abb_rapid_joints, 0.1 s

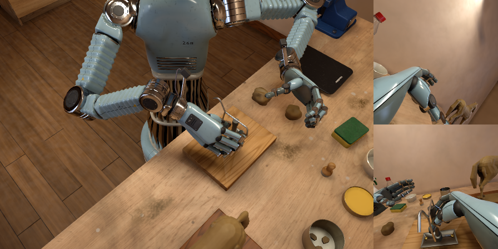R joints 65 33 -38 115 64 -56 65, 478 172 101, -46 61 -64, 80 60 0, 30, tips 16 66 127, 25 112 127, 6 112 127, -11 113 122, -27 116 106. L joints -40 69 32 142 127 27 23, 452 316 180, 61 -80 0, -77 -58 -26, 108, tips 16 -23 126, 25 -155 127, 7 -155 127, -11 -156 122, -28 -156 103. Torso joints 279. Camera 958 43 814, -57 0 -82, -1 100 0
T_ROB_R: MoveAbsJ [65.0,33.5,-38.1,114.6,64.0,-55.6,65.1], vmax, fine, tool0;
T_ROB_R: g_MoveTo 30.2;
T_ROB_R: Set_thumb [16.3,65.7,126.8];
T_ROB_R: Set_index [24.6,112.5,127.1];
T_ROB_R: Set_middle [6.4,112.4,127.0];
T_ROB_R: Set_ring [-11.2,113.2,122.4];
T_ROB_R: Set_little [-27.4,115.5,106.2];
T_ROB_L: MoveAbsJ [-40.3,68.9,32.2,141.9,126.9,26.6,23.0], vmax, fine, tool0;
T_ROB_L: g_MoveTo 108.0;
T_ROB_L: Set_thumb [16.1,-22.8,126.3];
T_ROB_L: Set_index [24.9,-155.3,127.3];
T_ROB_L: Set_middle [6.5,-155.1,127.3];
T_ROB_L: Set_ring [-11.4,-155.8,122.4];
T_ROB_L: Set_little [-27.9,-155.8,103.1];
Set_torso [278.6];

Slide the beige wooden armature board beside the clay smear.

T_ROB_R: MoveAbsJ [65.1,33.4,-38.2,114.4,64.3,-55.6,64.8], vmax, fine, tool0;
T_ROB_R: g_MoveTo 19.1;
T_ROB_R: Set_thumb [16.3,72.7,125.8];
T_ROB_R: Set_index [24.6,107.5,127.1];
T_ROB_R: Set_middle [6.4,107.4,127.0];
T_ROB_R: Set_ring [-11.2,108.2,122.4];
T_ROB_R: Set_little [-27.4,110.6,106.2];
T_ROB_L: MoveAbsJ [-40.4,68.7,32.3,141.9,126.8,26.4,23.1], vmax, fine, tool0;
